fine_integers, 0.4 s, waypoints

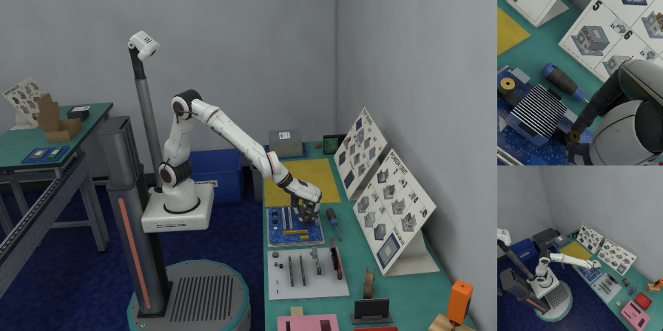R 611 -270 54, 0 -2 -100, 99 11 0, 2, tips 19 50 177, 22 83 179, 9 64 89, -14 61 80, -31 59 72. Base. Camera 513 -1717 1048, -7 89 -46, 100 3 -9
61080,-27028,5355,20828,23311,-253,247,1923,4984,17658,2231,8329,17865,946,6393,8907,-1423,6104,7968,-3106,5917,7209,0,0,0

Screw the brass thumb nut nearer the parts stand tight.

61061,-26994,5341,20834,23320,-261,1109,1992,4351,17656,2142,8955,17858,946,6195,9360,-1423,6054,8318,-3056,5667,7509,2,9,-1
